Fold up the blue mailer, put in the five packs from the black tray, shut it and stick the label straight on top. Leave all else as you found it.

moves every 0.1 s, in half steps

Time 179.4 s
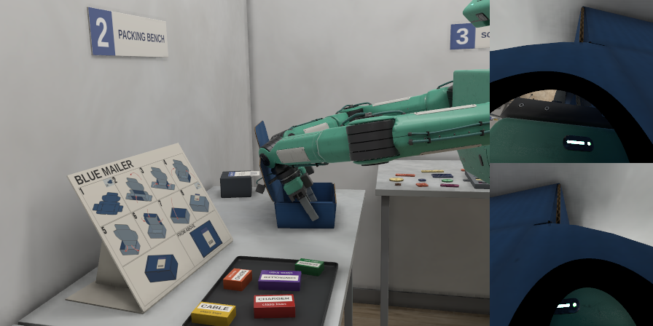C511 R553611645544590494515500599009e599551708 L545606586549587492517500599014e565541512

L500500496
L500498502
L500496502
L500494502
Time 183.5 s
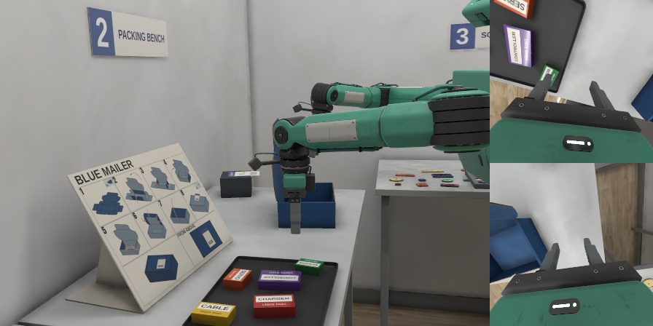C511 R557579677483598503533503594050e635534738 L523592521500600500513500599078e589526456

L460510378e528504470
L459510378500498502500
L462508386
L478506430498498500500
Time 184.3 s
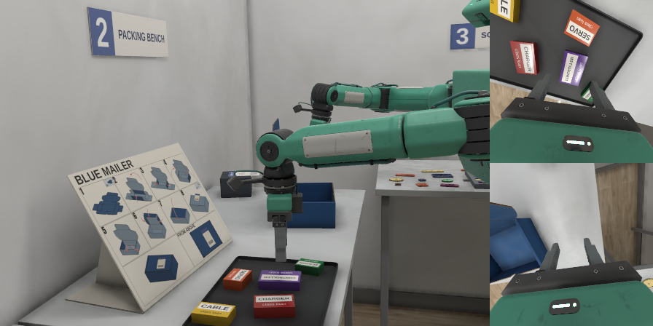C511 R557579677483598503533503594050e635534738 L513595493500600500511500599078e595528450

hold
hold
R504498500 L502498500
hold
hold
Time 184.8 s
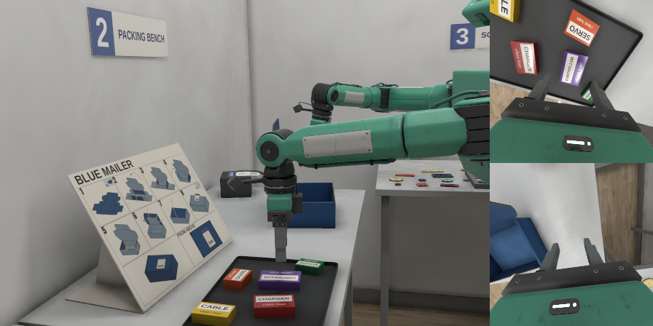C511 R557579677483598503533503594050e635534738 L513595493500600500511500599078e596528450

hold
L500538502500506500500
L498576504500512500500
L498580502500510500500
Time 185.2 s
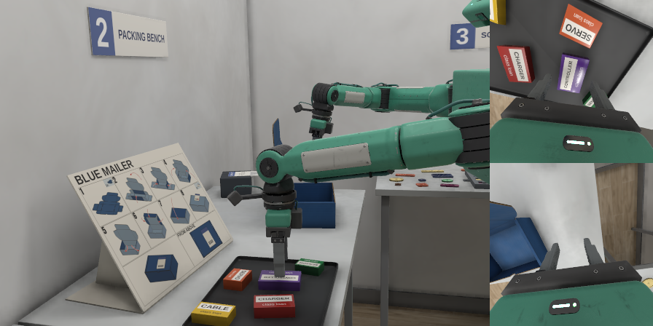C511 R557579677483598503533503594050e635534738 L513605493501600500517500599078e594531451

L500558500
L502528500
hold
hold
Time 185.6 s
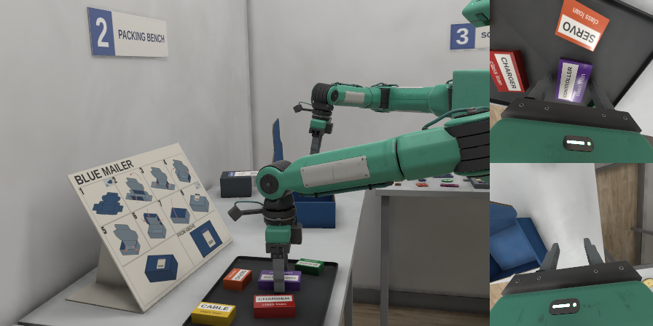C511 R557579677483598503533503594050e635534738 L513611493500600500517500599078e593534451

L502498500500500502460
L502498500500500502460
L502498500500500500460
L502498500500500500490
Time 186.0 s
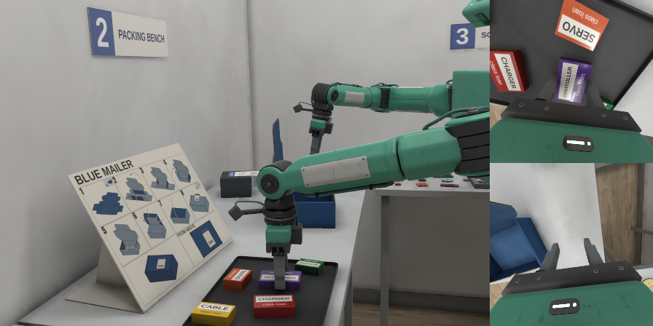C511 R557579677483598503533503594050e635534738 L513611493500600500517500598054e594534451

L502498500500500500490
L502498500500500500490
L502490500
L502454500
Re496504498 L502422500e502468498
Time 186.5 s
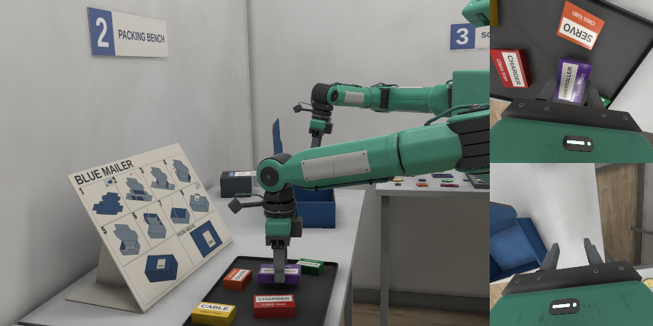C511 R557579677483598503533503594050e635534738 L512605493500600500517500598054e594533451

Re498494500 L502438500
L502476500
hold
hold
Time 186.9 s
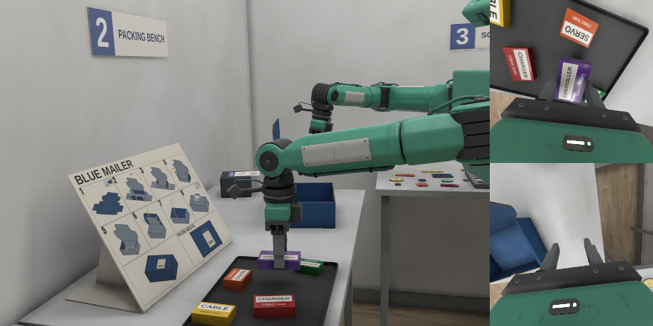C511 R557579677483598503533503594050e636534738 L513600493500600500517500598054e595530450

L518490550
L536482600
L542478620500500500500
L540480618e470484534
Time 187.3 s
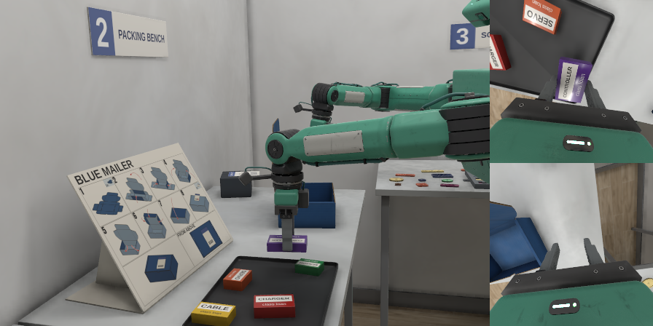C511 R557579677483598503533503594050e636534738 L519597513500600500517501599054e592528453

L540480616
R502498500 L540480616
L542480616502498500500
L542480618
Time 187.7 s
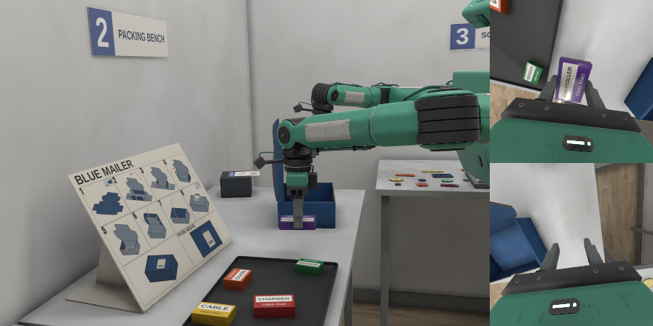C511 R557579677483598503533503594050e636534738 L528593538500600500516500599054e584525462

L540480618
L540480616e456488572
L540482614e458482578
L538482616
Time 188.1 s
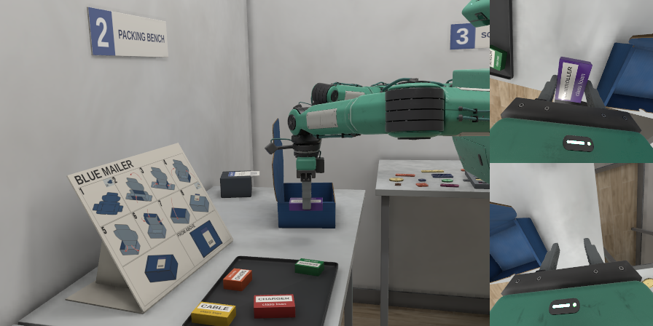C511 R557579677483598503533503594050e636534738 L537589564500600500516500599054e576522477

L532486614500498500500
L522488612
L514492612
L508496606
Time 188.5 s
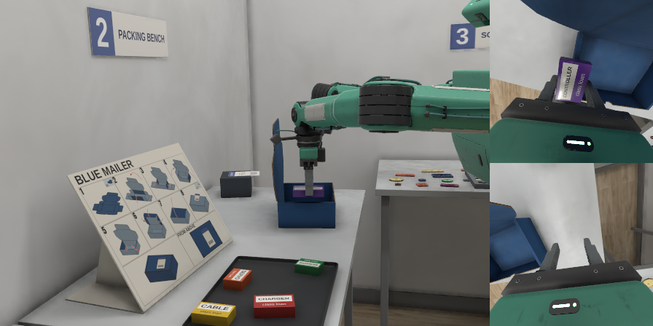C511 R557579677483598503533503594050e636534738 L541587589500600499515501599054e568521497

L504502596
L504512580
L504538550
L502564522e496532526
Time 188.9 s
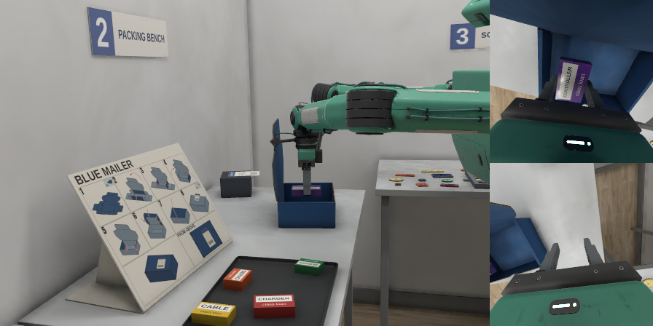C511 R557579678483598503533503594050e636534738 L541594604500600499515501599054e565524514

L500582504e496544516
L500584500e498546508
L502568498
L502546498500500500520
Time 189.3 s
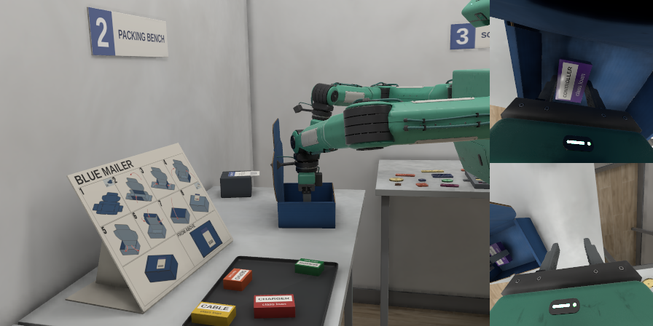C511 R557579677483598503533503594050e636534738 L541610604500600500515500599054e565533516

L502520498
hold
hold
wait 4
L500498496
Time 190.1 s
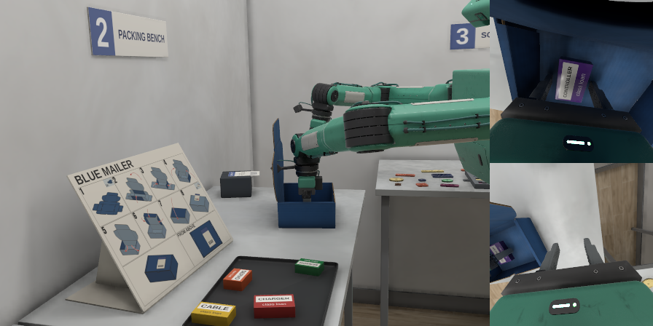C511 R557579677483598503533503594050e636534738 L541612604500600500515500599074e565535516

hold
hold
hold
L502446498
L502398496502500500523
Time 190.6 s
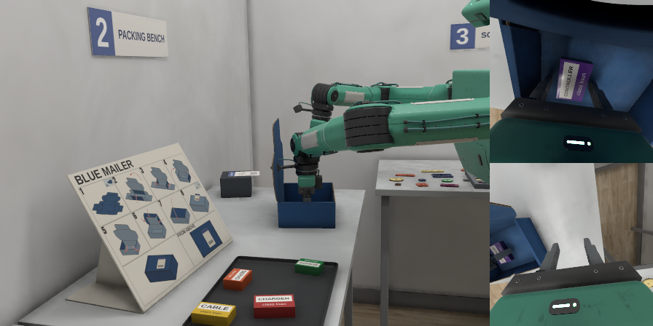C511 R557579677483598503533503594050e636534738 L541608604500600500515500599074e565532516

L502386490502496502500
L502406476500490500500
L500440444500476498500
L498476406500460500500
